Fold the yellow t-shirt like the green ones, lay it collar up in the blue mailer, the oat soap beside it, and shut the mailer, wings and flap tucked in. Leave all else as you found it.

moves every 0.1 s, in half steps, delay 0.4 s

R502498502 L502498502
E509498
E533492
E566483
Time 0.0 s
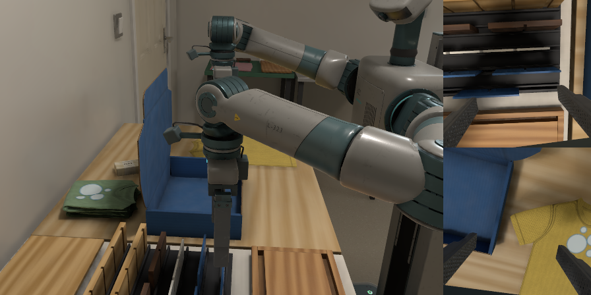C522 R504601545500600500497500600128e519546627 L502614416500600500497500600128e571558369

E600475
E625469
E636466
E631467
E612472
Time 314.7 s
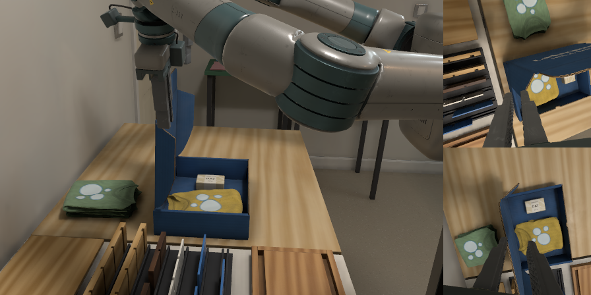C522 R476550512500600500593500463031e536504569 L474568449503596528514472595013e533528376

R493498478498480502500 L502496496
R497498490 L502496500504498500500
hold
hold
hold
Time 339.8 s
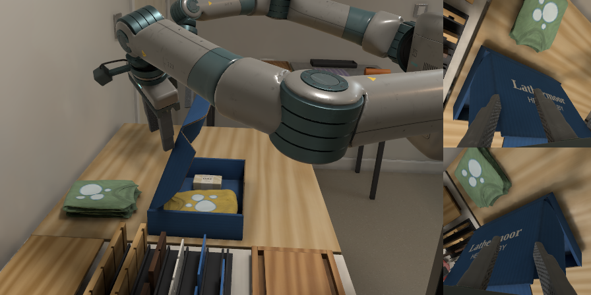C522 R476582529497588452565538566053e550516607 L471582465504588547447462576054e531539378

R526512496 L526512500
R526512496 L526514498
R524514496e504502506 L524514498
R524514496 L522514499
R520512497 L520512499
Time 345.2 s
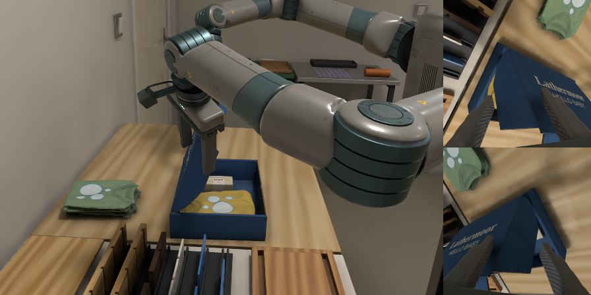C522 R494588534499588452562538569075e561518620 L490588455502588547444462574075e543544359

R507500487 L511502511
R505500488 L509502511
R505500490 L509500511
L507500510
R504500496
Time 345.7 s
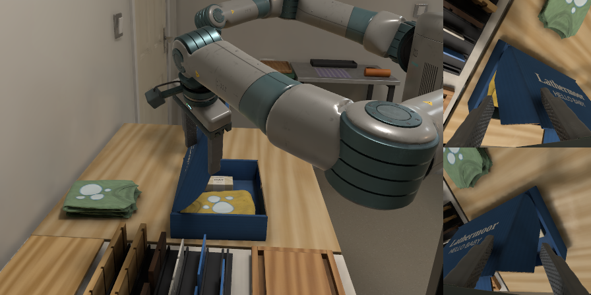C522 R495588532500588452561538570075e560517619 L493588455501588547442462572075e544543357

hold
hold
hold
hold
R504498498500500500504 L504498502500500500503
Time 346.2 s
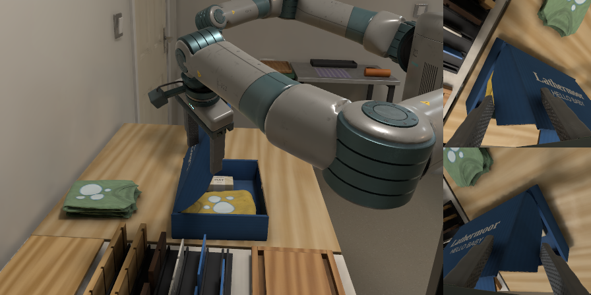C522 R495588531500588452561538569075e559517619 L494588457501588547442462572076e544544358

R504496494 L504496506
R505494490 L507496508
R505494488 L507494510
R505496488500500502503 L507496512500500502504
R505498488 L505496514
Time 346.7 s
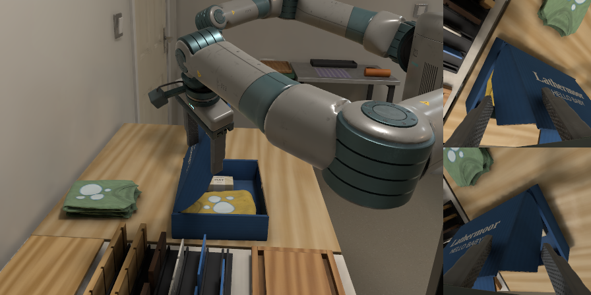C522 R495588531500588452561538569079e559517619 L494588457501588547442462572079e544544358

R505498488 L505498514
R505498486 L503498514
R505498486498500500503 L503500514
R503498486 L503500514
R503500486 L505500514502500500504
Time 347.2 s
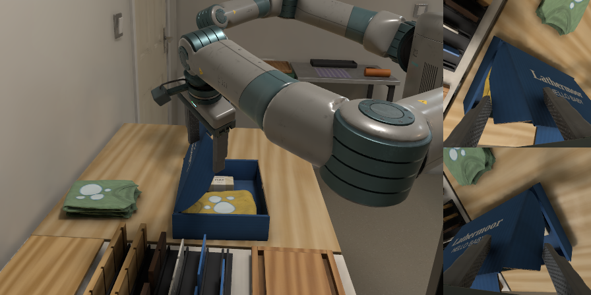C522 R496588528499588452561538569083e559517618 L494588459501588547442462572083e543543359

R503498486 L505498514
R505498486 L505498514
R505498484500498500500 L503498514e489494515
R505498484500498500503 L503498516
R505500482 L503498516
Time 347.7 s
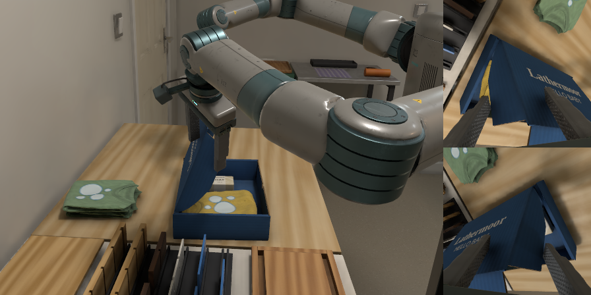C522 R496588526499587452561539569086e558517617 L495588461501588547442462572087e542543360

R505500484 L505498516500500500503
R503500484 L505500516
R503498486 L503498516
R503498488 L503498512
R503498490 L503498510
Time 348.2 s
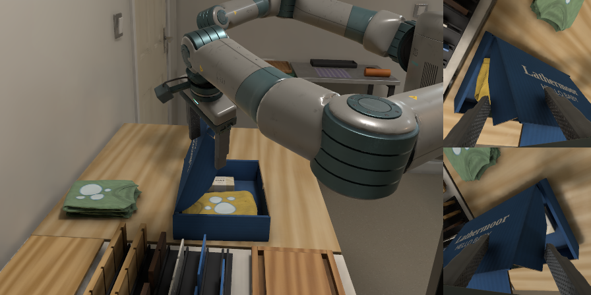C522 R496588523500588452561539569089e557516615 L495588464501588548442462572089e541543362

R503498492
hold
hold
hold
hold
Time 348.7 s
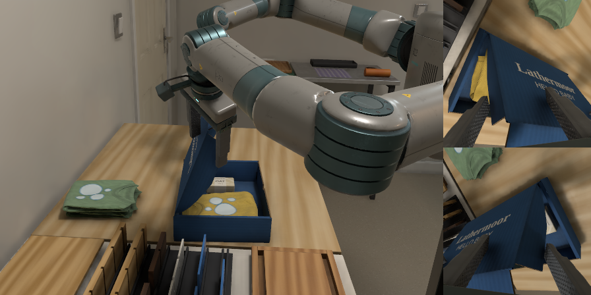C522 R496588521500588452561539569089e555516614 L495588467501588547442462572090e540542364

R504496496 L506496500
R503496492 L508496499
R503496490
R503496488
R503498490
R503498492
R506500494 L504500502
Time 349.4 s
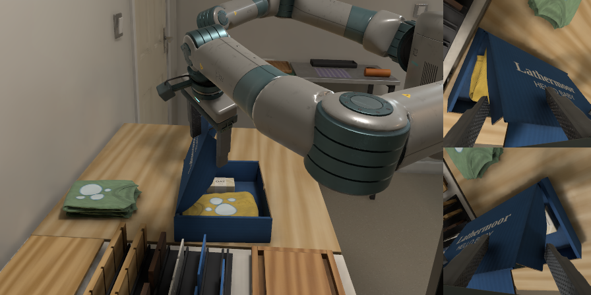C522 R496588520500588452561539569089e555516614 L496588467501588547442462572091e540542364

R508502495 L506502502
R510506497 L508504503
R512508499 L510508503
R512510501 L512510503
R512512501e500500498 L510510503
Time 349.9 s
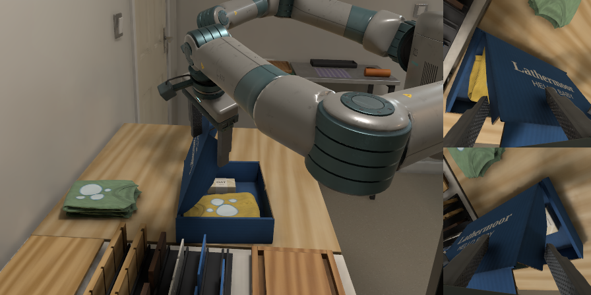C522 R497588518499588452561539569090e554516613 L496588467501588547442462572091e540542363

R512512501e498500496 L510510503
R512512499 L508510503500502500500
R510514499 L508510503
R510514501 L508512505
R510514501 L506512506
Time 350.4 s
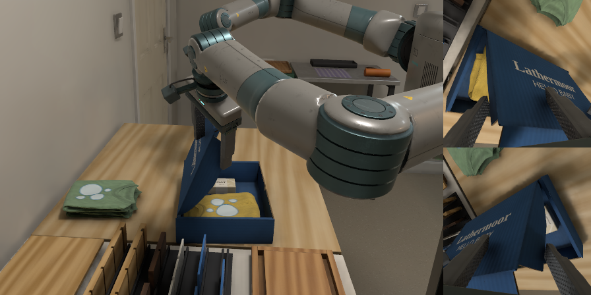C522 R498589518499587451561539569090e555516613 L498589467501588547442462572091e540543363

R508514501502502500500 L506514506
R508516501 L506514506
R508516501 L506514504
R506516502 L504514504500502502500
R506516504 L504514504500502502497
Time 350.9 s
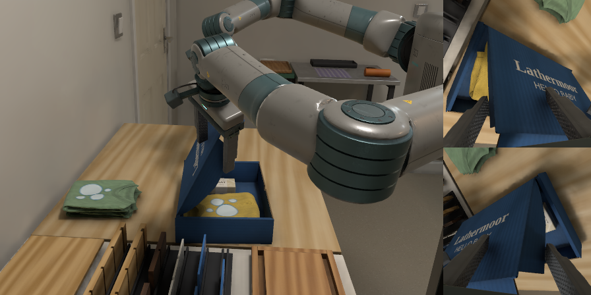C522 R500592518499587451561539569090e555516614 L500592468502588547443462573091e540545363

R504516504500500500500 L502514504
R504516506 L502514504500502500509
R504514506 L502514502
R504516506 L502514502
R504516506 L502514502
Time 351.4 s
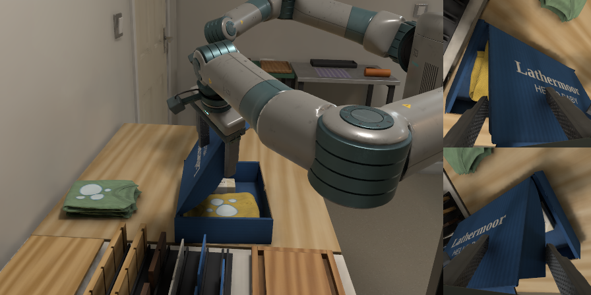C522 R501594518499587452562539569090e556517614 L500595468502588547443462573091e540546363

R504516506502502500500 L500514502
R502516506 L500514502
R502516506 L500514504500502500500
R502516506 L500514504
R502514504 L498512502
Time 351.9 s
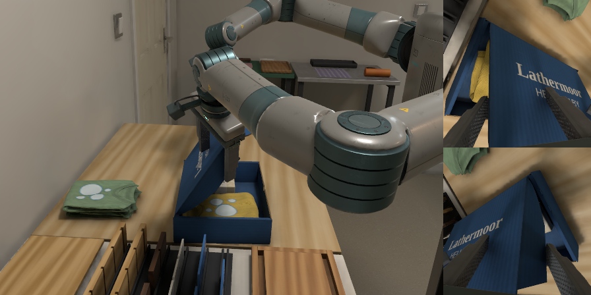C522 R502597519499587451562539568090e556519616 L500598469502588548444462573090e540548363

R500512504502500500500 L498510502
L500506502
hold
hold
hold
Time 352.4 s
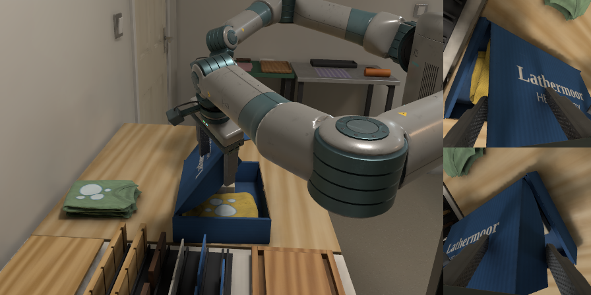C522 R502600520498587451563539567090e556521616 L500601469503588548444462574090e540550363

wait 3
R502498498 L500498502
R500494498 L500496502
R500490496
R498488494 L500494502
R500486494
R499486490 L502494502
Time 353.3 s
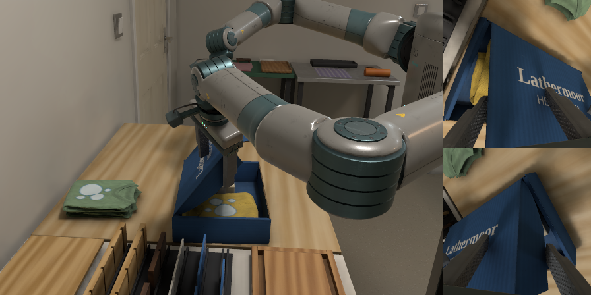C522 R502601520498587452563539567090e556521616 L500601469503588548444462574090e540550364

R499488490
R499490488 L502496502
R499494486 L502496502
R499494486 L502496502
R501496486 L502494502
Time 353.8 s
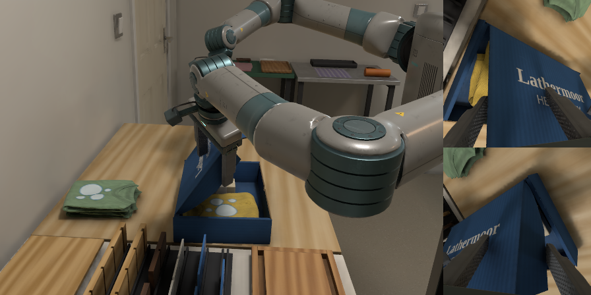C522 R501600520498588452563538568090e556520615 L499600469502588548444462573090e540550364

R501496486
R501498486 L502494502
R501498488
L502496502500502502500
hold
